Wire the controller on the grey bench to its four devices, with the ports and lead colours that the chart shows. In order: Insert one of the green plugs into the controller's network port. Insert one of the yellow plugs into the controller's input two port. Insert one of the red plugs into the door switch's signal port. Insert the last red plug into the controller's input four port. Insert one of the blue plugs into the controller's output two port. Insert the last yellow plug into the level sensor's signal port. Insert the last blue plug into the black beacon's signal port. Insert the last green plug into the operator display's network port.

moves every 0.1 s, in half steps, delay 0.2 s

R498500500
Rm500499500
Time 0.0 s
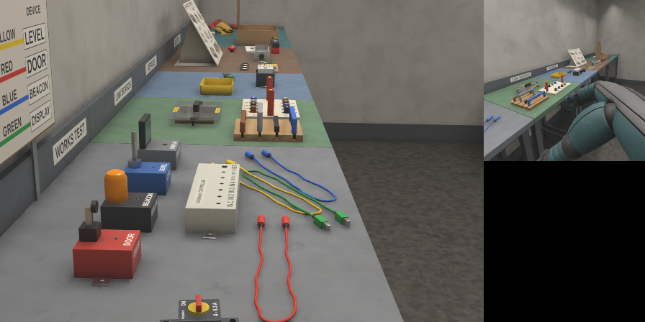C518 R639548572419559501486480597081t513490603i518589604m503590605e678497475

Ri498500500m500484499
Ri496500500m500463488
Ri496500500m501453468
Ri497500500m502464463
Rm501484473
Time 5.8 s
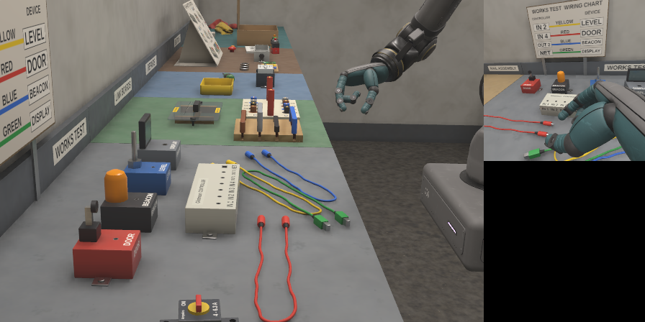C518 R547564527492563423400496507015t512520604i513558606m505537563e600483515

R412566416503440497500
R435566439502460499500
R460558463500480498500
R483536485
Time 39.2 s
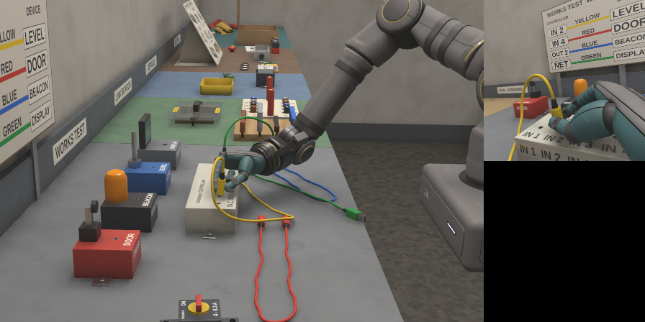C518 R494594511480545413407463502000t521539602i512556607m506538553e577524554

R500482500t495513494i504476492
R500482500t493506498i503484495e510490502
R500482500
Rt493509496
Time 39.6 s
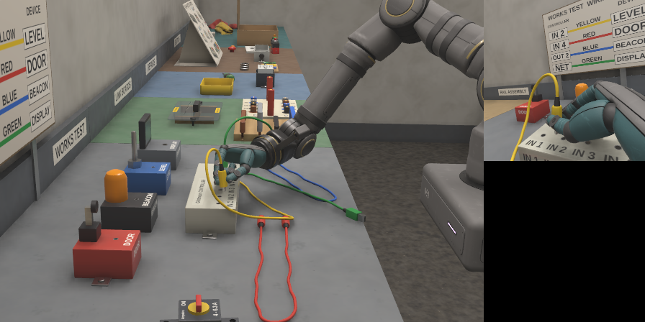C518 R495591511480545413407463502000t524538602i512555607m506538553e578522554

hold
hold
hold
hold
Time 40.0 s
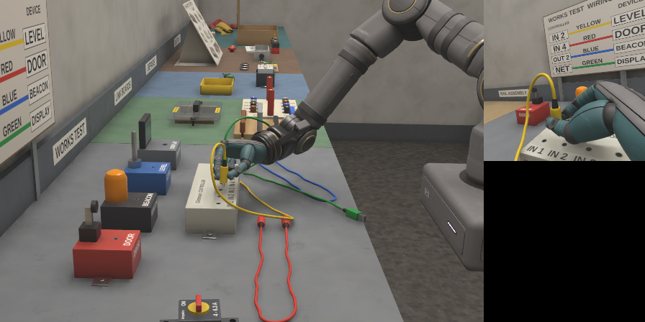C518 R495589511480545413407463502000t523536603i512554607m506538553e579521554

R495508503506500500500
R491518504510500500500t495511496i502485496
R489524503510500500500
R491522502508500500500
R496520501
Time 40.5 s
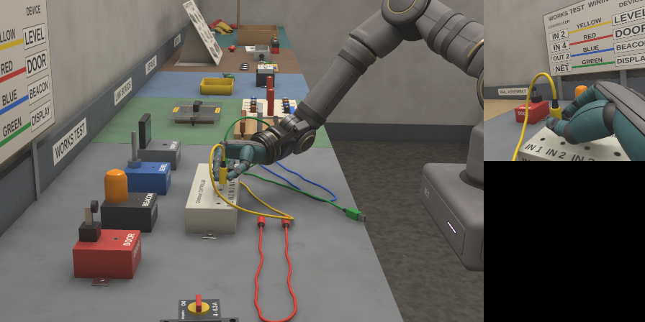C518 R494591511480548414407463501000t523537603i512555607m506538553e578522553

R498516501
hold
R500506500
Rt496513494i503482495
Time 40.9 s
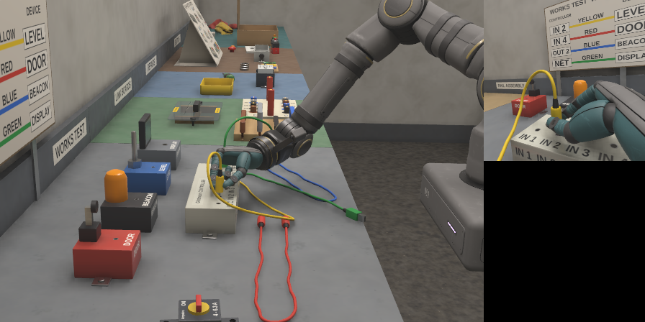C518 R493594512480550416407463500000t523537603i512555607m506538553e577523553

Rt496516492i503480494
Rt497518491i504477492
Rt497518490i505473490
Rt497519489i506471488
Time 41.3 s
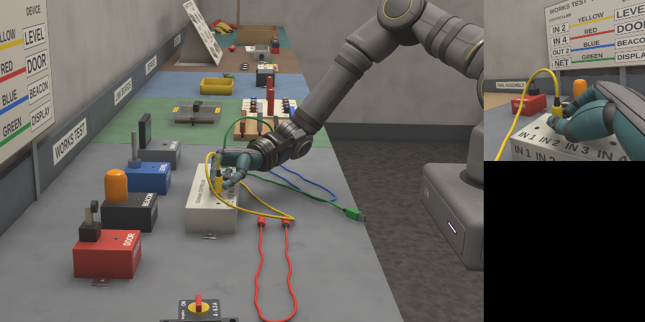C518 R493594512480550416407463500000t524540601i512556607m506538553e576524553

Ri506470488
Rt492509496i504479493
Rt484498502i503484494
Ri502487495
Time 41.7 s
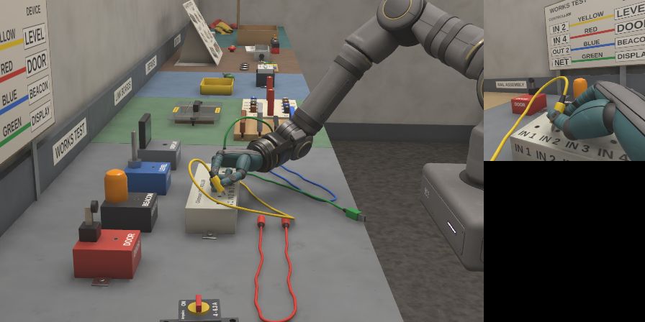C518 R493595512480550416407463500000t531546598i513549606m506538553e576524554

hold
hold
hold
Rt487510497i503485494
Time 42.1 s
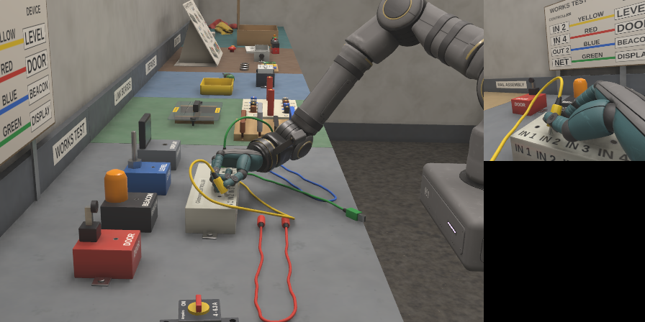C518 R493594511480550416407463500000t529537602i513549606m506538553e576524553

Rt488513496i503482493
R502502499t488516494i504479491
R507502498t487511496i503483493
R507504498500500502500t487506498i503486495
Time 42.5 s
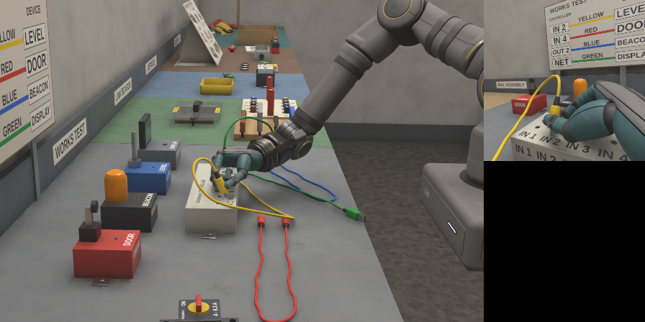C518 R493595512480550416407463500000t529537602i513549606m506538553e577524553

R505506497
Rt487509497i503483493
R500506500t488512496i503480492
Rt488514495i504478490
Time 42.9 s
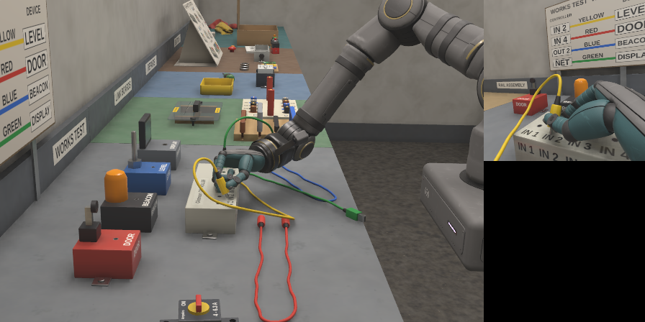C518 R494595511480550415407462500000t529537602i513550606m506538553e577524554

Rt488515494i504476489
Rt488517492i504473486
Rt487515493i505474487
Rt484508498i503483493
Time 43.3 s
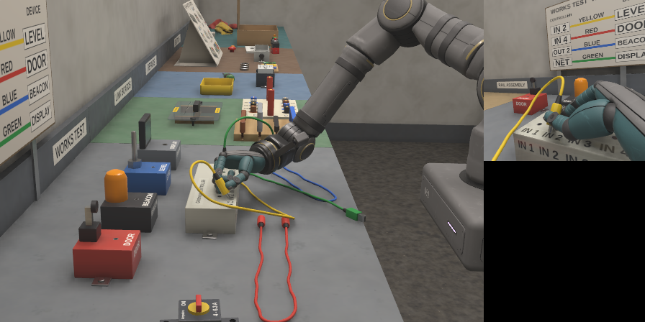C518 R494595511480550416407463500000t530541601i513548606m506538553e577524554

Rt482501502i502492497
Rt481497503
Rt490499500i500498499
Rt490502499i500496498
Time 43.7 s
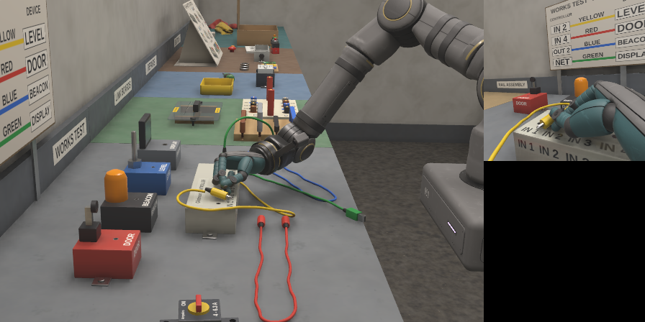C518 R494596511480550416407463500000t525546600i516536601m506538553e577524554

Rt491504499i501494497
Rt492506498i502492496
Rt492508496i502490494
Rt493509495i503488493
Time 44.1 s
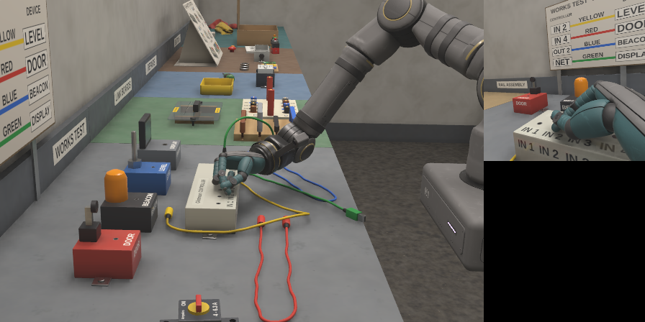C518 R494596511480550416407463500000t524547599i516535601m506538553e577524554

R500496500t492503499i501494496m500501498
R500492500t491495504i499503500
Rt490488507i497510502
Rt491489505i497508502m500499502
Ri497506502m500498504
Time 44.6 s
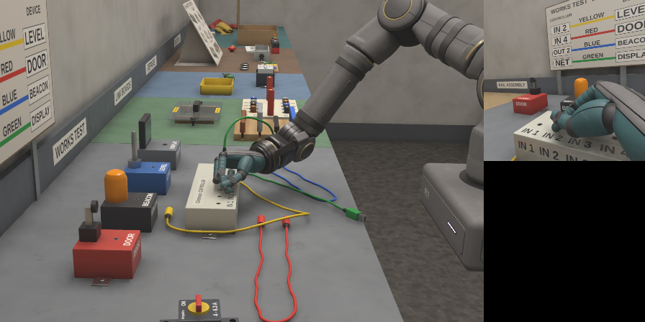C518 R494595511480550416407463500000t524546601i515537601m506539551e577524554

R500494500t493490503
R500476500t493486504i496509503m500499504
R498450500503500497500t493479504i495515503m500500503
R494416499517504490500t493476504i494519503m500500507
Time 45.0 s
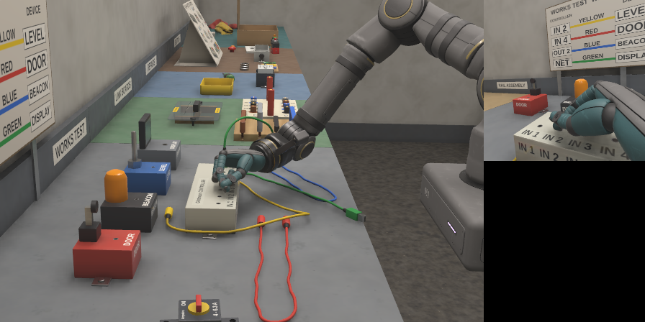C518 R494594511480550416407463500000t524545601i515539601m506537555e577523554

R490390500534508480500t494481502
R480380499547512470500t497491500
R469384501550516465500t497497500
R448400503551518461500
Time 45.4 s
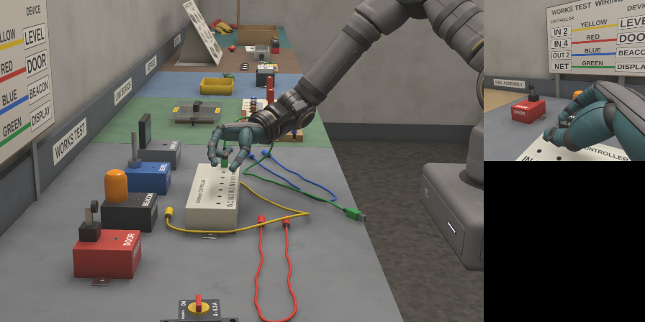C518 R493578512483563425404472499012t517522605i512557605m506537562e582504543

R428420507549522461500
R410450513547526460500t499501500
R402484515546528462500
R406524514545530462500e409538411
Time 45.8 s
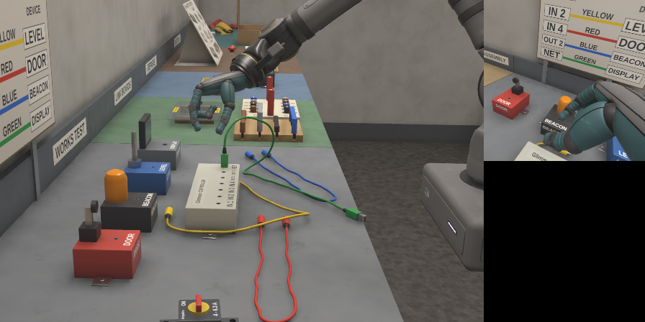C518 R483565513493585447400495504013t515521605i512558605m506537562e580493524

R419558511543532461500t499500500e399558399
R443584506540530463500e402572379
R462594503535528467500e414588363
R480582497526518478500e439582382
